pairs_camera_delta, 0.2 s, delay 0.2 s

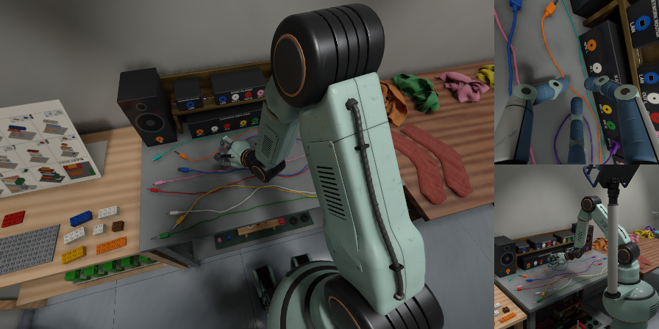R -82 -60 772, -56 -25 79, 48 -87 7, 24, tips 0 -20 147, 18 10 147, -17 10 146. Base. Head -15 58. Camera 714, 0 -53 -85

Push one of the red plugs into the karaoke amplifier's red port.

position x=-78 y=+48 z=-28 rotation rx=-0.8 ry=-6.4 rz=-10.6 index index_x=-1 index_y=-1 index_z=-1 middle middle_x=+0 middle_y=+0 middle_z=+0 | base forward=+0 left=+0 turn_left=+0.0 | head pan=+0.1 tilt=-0.1
